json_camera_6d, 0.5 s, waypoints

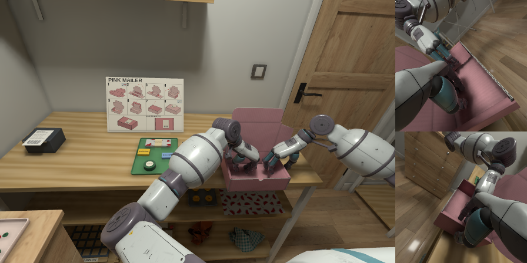R 350 166 861, -7 82 57, -99 -1 -11, 35, tips 22 31 152, 30 86 154, 6 88 154. L 199 167 883, -10 71 70, -99 -4 -11, 24, tips 21 -36 153, 30 -80 155, 5 -81 155. Base. Camera 649, 6 -82 -56
{"right": {"position": [0.350, 0.166, 0.861], "rotation": [0.082, 0.575, -0.814, -0.994, -0.014, -0.110], "gripper": 0.035, "thumb": [0.022, 0.031, 0.152], "index": [0.030, 0.086, 0.154], "middle": [0.006, 0.088, 0.154]}, "left": {"position": [0.199, 0.167, 0.883], "rotation": [0.051, 0.708, -0.705, -0.993, -0.036, -0.108], "gripper": 0.024, "thumb": [0.021, -0.036, 0.153], "index": [0.030, -0.080, 0.155], "middle": [0.005, -0.081, 0.155]}, "base": [0.000, 0.000, 0.000]}

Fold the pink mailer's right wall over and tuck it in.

{"right": {"position": [0.354, 0.177, 0.873], "rotation": [0.082, 0.570, -0.818, -0.997, 0.042, -0.071], "gripper": 0.029, "thumb": [0.022, 0.034, 0.152], "index": [0.030, 0.083, 0.154], "middle": [0.006, 0.086, 0.154]}, "left": {"position": [0.198, 0.185, 0.895], "rotation": [0.046, 0.705, -0.708, -0.990, -0.061, -0.125], "gripper": 0.037, "thumb": [0.021, -0.036, 0.152], "index": [0.032, -0.106, 0.157], "middle": [0.005, -0.080, 0.155]}, "base": [0.000, 0.000, 0.000]}
